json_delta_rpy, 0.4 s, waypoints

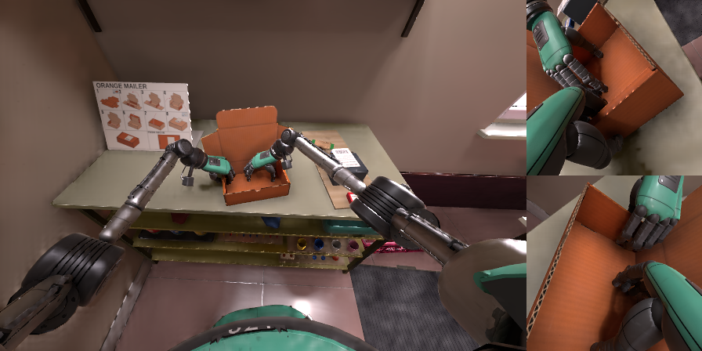R 584 -61 16, 2 0 -100, 19 98 1, 82, tips 15 -1 124, 21 96 126, 5 95 124, -12 96 122, -27 96 107. L 576 87 24, 17 3 -98, -11 99 1, 4, tips 14 -42 121, 21 -60 125, 3 -61 126, -12 -61 121, -28 -61 109. Base. Head -7 44. Camera 105 -10 549, 68 -9 -73, -12 -99 1

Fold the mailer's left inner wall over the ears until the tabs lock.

{"right": {"position": {"x": -2.3, "y": -4.7, "z": -18.0}, "rotation": {"roll": 0.1, "pitch": 0.4, "yaw": -0.2}, "grip": 0.86, "thumb": {"thumb_x": -0.2, "thumb_y": 0.2, "thumb_z": 0.2}, "index": {"index_x": -0.5, "index_y": -0.6, "index_z": 0.0}, "middle": {"middle_x": -0.7, "middle_y": 1.2, "middle_z": 0.7}, "ring": {"ring_x": 0.0, "ring_y": 0.2, "ring_z": 0.0}, "little": {"little_x": -0.4, "little_y": 1.3, "little_z": -0.8}}, "left": {"position": {"x": 2.8, "y": 0.0, "z": 6.8}, "rotation": {"roll": -2.1, "pitch": -15.6, "yaw": -1.5}, "grip": 0.00, "thumb": {"thumb_x": -0.1, "thumb_y": -8.1, "thumb_z": -2.8}, "index": {"index_x": 0.1, "index_y": 7.1, "index_z": -2.0}, "middle": {"middle_x": 0.8, "middle_y": 5.5, "middle_z": -2.0}, "ring": {"ring_x": 0.4, "ring_y": 4.8, "ring_z": -1.6}, "little": {"little_x": 1.1, "little_y": 3.2, "little_z": -0.8}}, "base": {"forward": 0.0, "left": -0.1, "turn_left": 0.0}}
